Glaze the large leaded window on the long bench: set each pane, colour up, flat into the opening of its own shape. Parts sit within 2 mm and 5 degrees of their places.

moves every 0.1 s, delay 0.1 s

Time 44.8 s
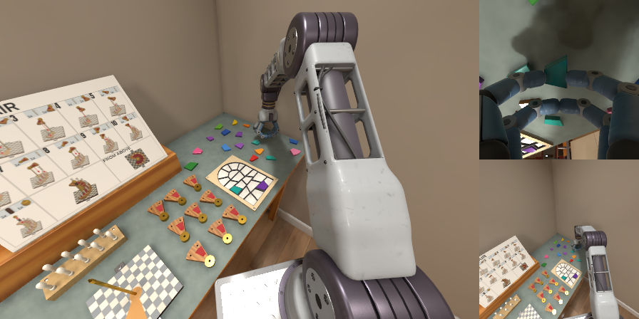C543 R536621418503598483599500515021t519479632i518515631m482507628r482493628e540515347 E488544

R475496440500521500500
R474498439499521500500
R475499440500521500500
R474500440500521500500
R474501440499521500500
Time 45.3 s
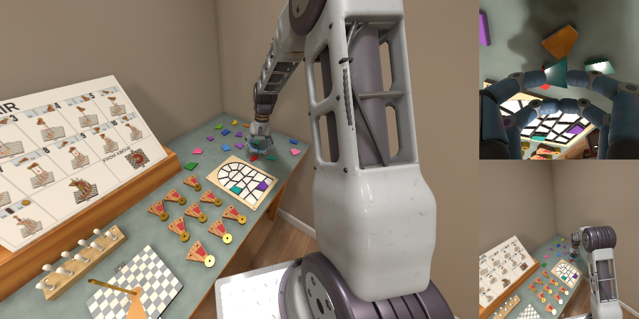C543 R523620386497599485597500477021t519479632i518515631m482507628r482493628e535495330 E488544

R475501441499521500500
R477502445500520500500t500507496i500492497
R479504450500518500500
R483506461500514501500
R488506472499510501500
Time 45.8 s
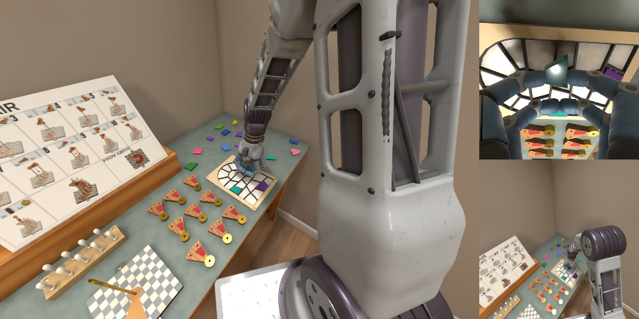C543 R510621357492599487583500444020t519479631i518516632m482507628r482493628e531483313 E488544

R494504485499505500500i500490495
hold
hold
hold
R500502500500499500500
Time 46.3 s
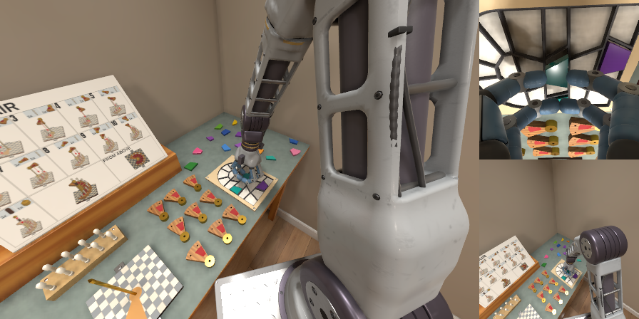C543 R508623352491599487579500439020t519480631i518516632m482507628r482493628e529482310 E488544

R500503500500498500500
R500505501500498500500
R501506501
R501506500
R500506500
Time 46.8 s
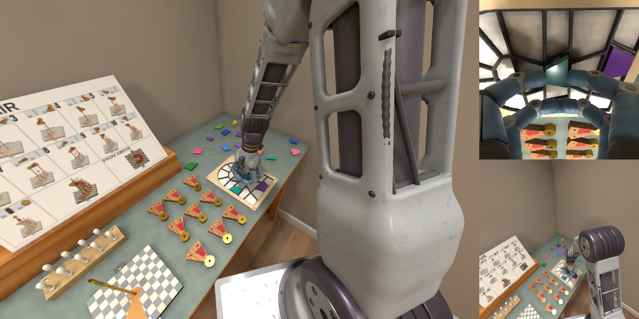C543 R508625352491599487580500441020t519480631i518516632m482507628r482493628e529483312 E488544

R499505500
R500503500
R500501500
R500501500
hold
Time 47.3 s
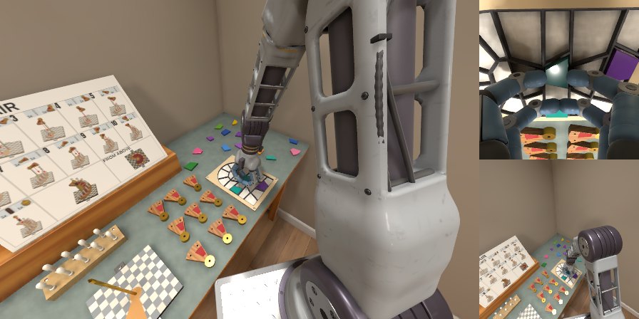C543 R508626352491599487580500441020t519479631i518516632m482507628r482493628e528484314 E488544

Rt500505498
Rt500504498i500492496m500499499
R500500500t500501499i500497499m500499500r500501500
R500499500t500500499i500501500m500501500r500499500
R500498500t500499500
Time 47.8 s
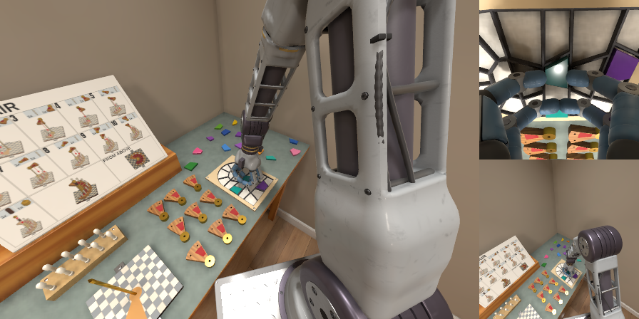C543 R508626352491599487580500441021t519479631i518516632m482507628r482493628e528484314 E488544

R500496500i500502500m500501500r500499500
R500492500t500498500i500503500m500504501r500496501
R500487502500498500500t500497500i500505500m500511502r500489502
R499480511500491500500t500494501i500508499m500515502r500485502
R499477522500483500500t500492501i500510499m500516501r500484501
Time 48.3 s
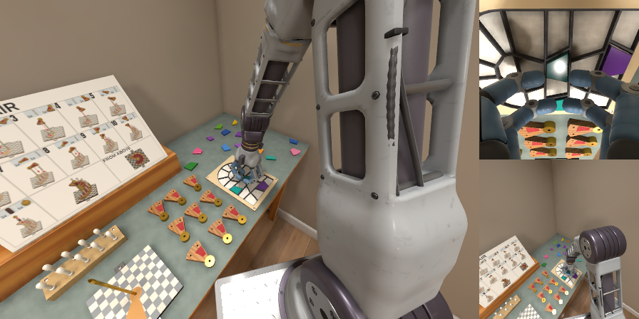C543 R508622353491599487582500443027t519477631i518520632m482514629r482487629e529482311 E488544

R499480536500472500500t500491502i500511500m500515501r500485501
R499486547500463500500t500490506i500511504m500513504r500486504
R498494553499459500500t500494504i500509504m500510505r500490505
R498499554499459500500t500498502i500505504
R499503555500459501500t500501499m500503502r500497502
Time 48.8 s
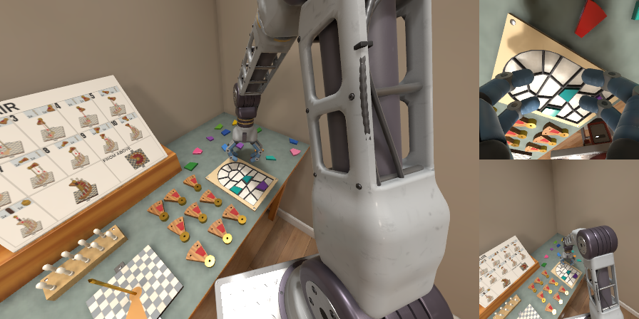C543 R507614375500599483600499499055t519464636i518534634m482534634r482466634e528487317 E488544

R499505555500460501500
R499510553500462500500
R498515549500465500500t500499500
R498520539501472500500
R499522528501480500500
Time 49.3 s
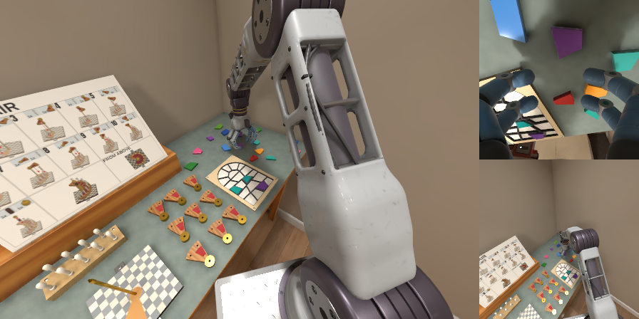C543 R507620404511598486575501566055t519465635i518535636m482535635r482464635e522506338 E488544

R499515514501489500500
hold
R500500500
hold
Rt500502498i500499498m500498498r500502498
R500504499t500506495i500495495m500495495r500505495
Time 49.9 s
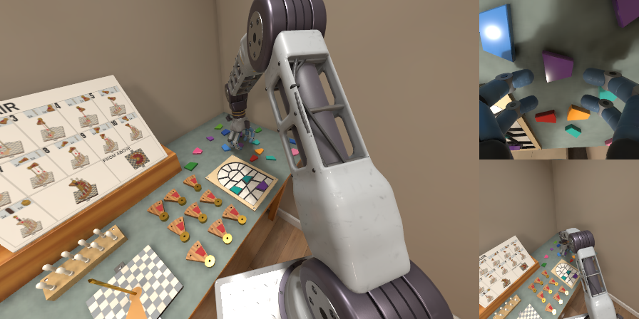C543 R507624408513599488568500573055t519464635i518535636m482535635r482464635e521510340 E488544

R501508499500501500500t500509495i500492495m500492495r500508495
R501510499t500510497i500490497m500490497r500510497
R501508499i500490499m500490499r500510499
Ri500489500m500489500r500511500
R500501500t500504500i500489500m500488500r500511500
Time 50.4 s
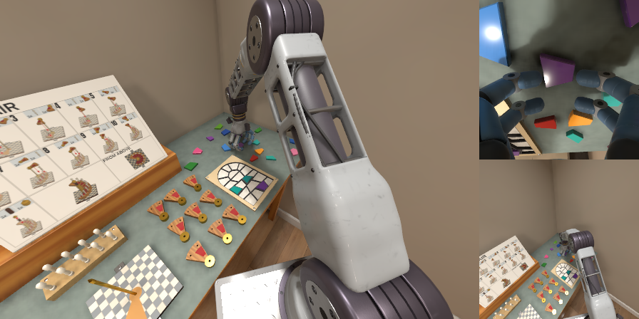C543 R507628408513599488569500572034t519475630i518525631m482525630r482475630e521511341 E488544

Rm500489500r500511500
Rt500501499i500498498m500500499r500500499
Rt500504497i500495495m500501497r500500497
Ri500494495m500501497r500499497
Rt499508498i500491497m500495498r500505498
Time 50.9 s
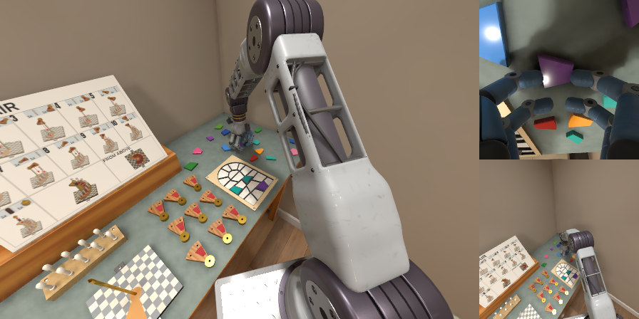C543 R507628408512599488569500572029t519476631i518521631m482516629r482484630e521511341 E488544

R500499500
R500497500i500490497m500497500
R500494500
R500488500
R500485500
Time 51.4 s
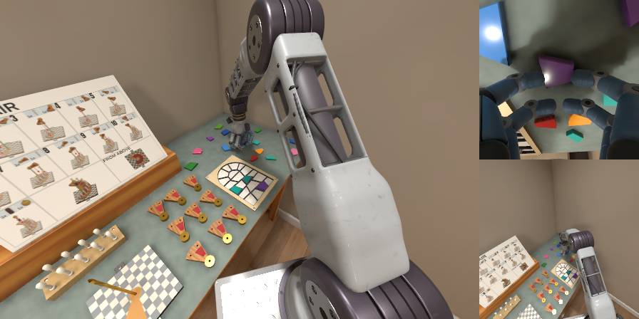C543 R507627408512599488569500572028t518477632i518521632m482511628r482489628e521511341 E488544

R500489500
hold
hold
hold
R503497489500492500500
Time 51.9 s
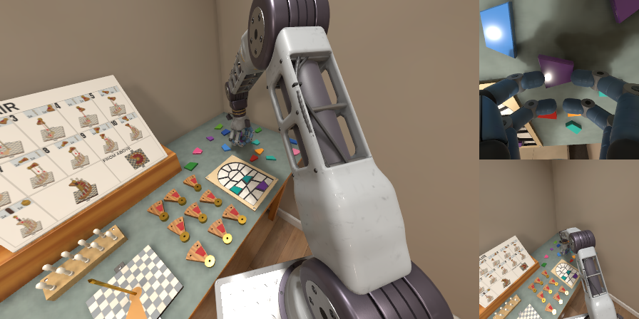C543 R507622408512599488569500572028t518477632i518521632m482511628r482489627e521509339 E488544

R507493476500484500500
R511492462500474500500
R514495453500467500500
R514496447500463500500
R514498447500463500500
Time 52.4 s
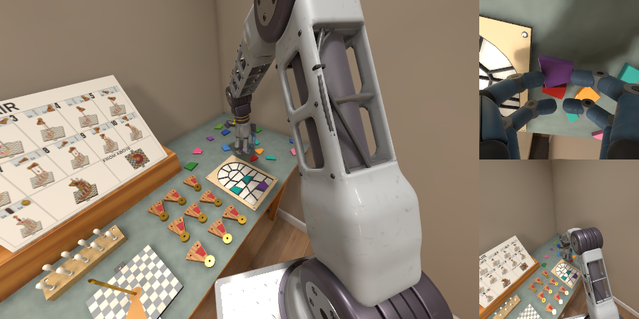C543 R513620388517599496526500596028t518477632i518521632m482511628r482489627e524493325 E488544

R514499447500463500500
R513499448500463500500
R512500447499463500500t501507496i499490496
R511502448499463499500i499490496
R510503450500465499500i498490496
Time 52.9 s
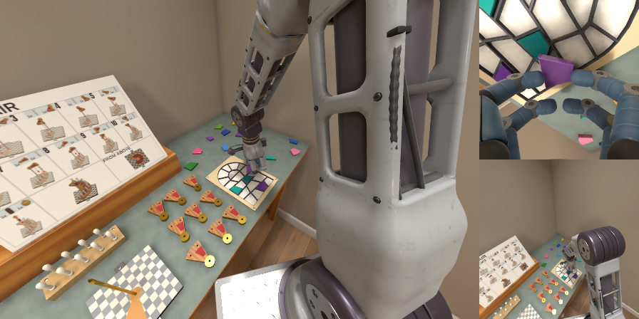C543 R519620363516598506465500594028t518477632i518521632m482511628r482489627e527482309 E488544

R509504455500469500500i498490495
R507505464499475500500i498489495
R504506474499482500500i498489495
R502505486499491500500i498489495
Ri498489495
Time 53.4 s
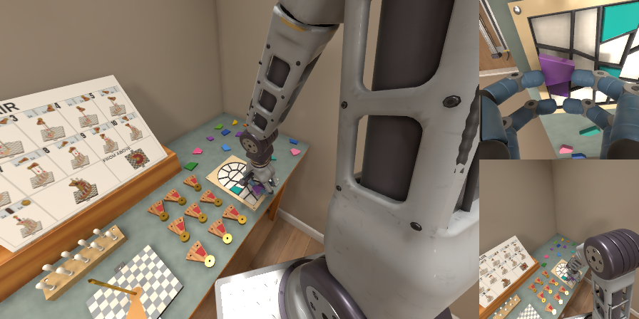C543 R523622343512598513426500568028t519477632i518521632m482511628r482489627e530476297 E488544

Ri498489495
Ri498489495
R500500501500500500500i498489495
R500500501503498497500i498489495
R500501502505496495500i498489495
R499503501504496497500i498489495
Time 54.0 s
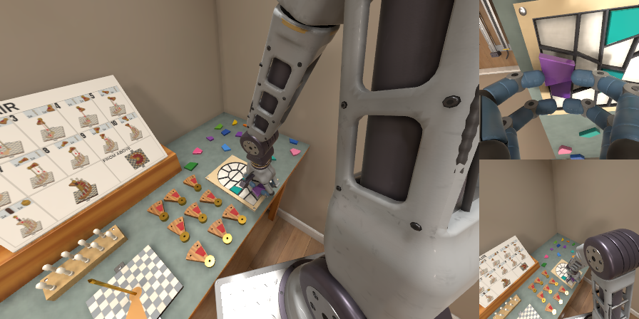C543 R523623343514598516425501566028t519477632i518521632m482511628r482489627e529476297 E488544

R499504501502498499500i498489495
R500503500i498489495
R500503500i498489495
R500505500i498489495
R500506500i498489495
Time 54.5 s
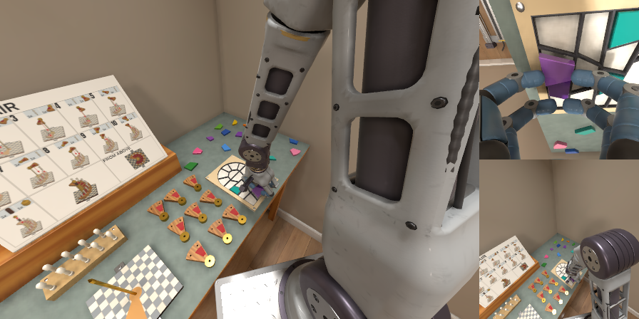C543 R523624344516597519423500564028t519477632i518521632m482511628r482489627e528476298 E488544

R500505500i498489495
R500503500i498489495
R500502500i498489495
Ri498489495
Ri498490495
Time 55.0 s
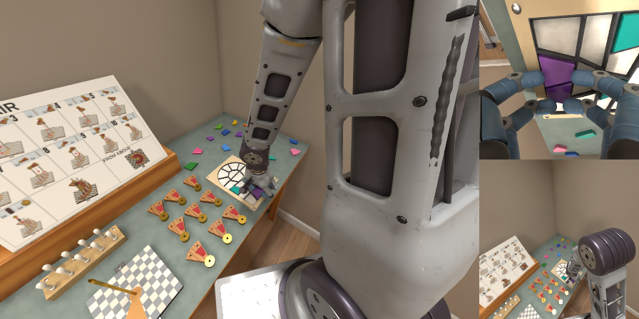C543 R523626344516597519423500564028t519477631i518521632m482511628r482489627e527478301 E488544

Ri498490495
Rt500505497i499492497
R500500500t500502499i500497499
R500499500t500499500i500500501
R500498500i500501500m500501500r500499500
R500496500t500498500m500502500r500498500
R500491500i500503500m500505501r500495501
R501487502t500497500i500505499m500511502r500489502
